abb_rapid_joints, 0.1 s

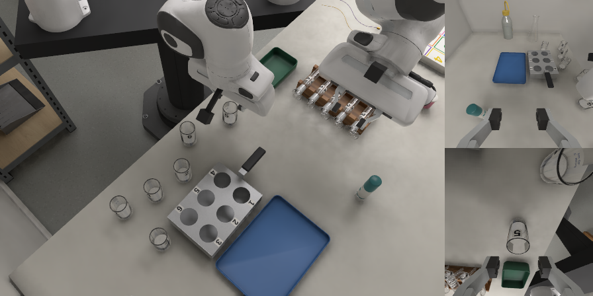R joints 20 36 24 98 -12 50 -89, 561 89 891, -7 6 -100, -69 -72 0, 50. L joints -3 15 2 122 96 43 51, 698 293 991, 57 -67 -47, -76 -65 0, 45. Camera 1028 -18 1589, -44 9 -89, 17 99 1
T_ROB_R: MoveAbsJ [20.0,36.2,24.0,97.6,-11.5,49.8,-89.0], vmax, fine, tool0;
T_ROB_R: g_MoveTo 50.4;
T_ROB_L: MoveAbsJ [-3.1,14.7,2.3,121.6,96.4,42.9,51.0], vmax, fine, tool0;
T_ROB_L: g_MoveTo 45.0;

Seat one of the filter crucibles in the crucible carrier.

T_ROB_R: MoveAbsJ [20.3,37.2,23.7,97.6,-11.9,48.9,-88.9], vmax, fine, tool0;
T_ROB_L: MoveAbsJ [-3.1,14.8,2.3,121.5,96.4,42.9,51.0], vmax, fine, tool0;
